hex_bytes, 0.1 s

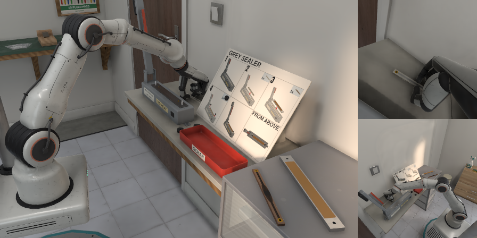R 57 595 1332, -4 100 6, 83 0 56, 0, tips 25 50 154, 26 81 156, 9 61 94, -14 58 84, -30 58 75. Base. Camera 592, 0 47 88, 100 0 0

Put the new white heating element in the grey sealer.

8028017E5800800800FFF80080080080080080080080E7F98008008007FB8047F2800800800
